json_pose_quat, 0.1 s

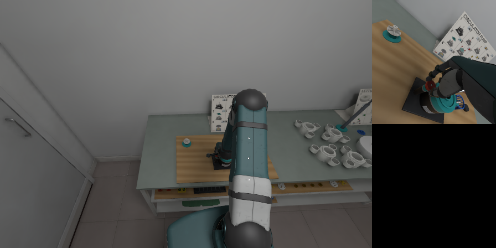R 514 -139 872, 0 0 -100, 95 -32 0, 3, tips 4 33 125, 27 58 126, 6 44 77. Camera 18 159 1739, 67 -12 -73, -18 -98 0
{"arm": {"position": [0.514, -0.139, 0.872], "rotation": [0.001, 0.813, 0.582, 0.000], "gripper": 0.003, "thumb": [0.004, 0.033, 0.125], "index": [0.027, 0.058, 0.126], "middle": [0.006, 0.044, 0.077]}}

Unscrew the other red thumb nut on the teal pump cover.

{"arm": {"position": [0.515, -0.140, 0.871], "rotation": [0.002, 0.813, 0.582, -0.001], "thumb": [-0.001, 0.033, 0.125], "index": [0.031, 0.060, 0.126]}}
